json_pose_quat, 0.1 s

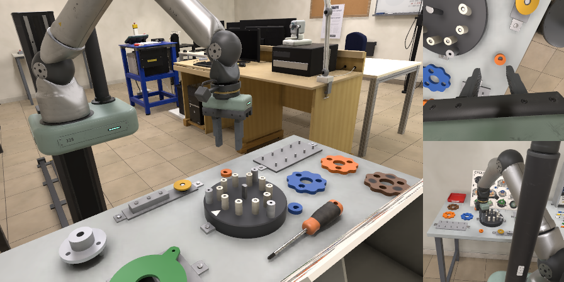R 548 277 98, 2 0 -100, -92 -39 -2, 44. Base. Camera 1055 -118 389, -76 51 -40, 58 81 -6
{"arm": {"position": [0.548, 0.277, 0.098], "rotation": [0.006, -0.835, 0.550, -0.008], "gripper": 0.044}, "base": [0.000, 0.000, 0.000]}

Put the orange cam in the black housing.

{"arm": {"position": [0.535, 0.279, 0.082], "rotation": [0.002, -0.753, 0.658, 0.001]}}
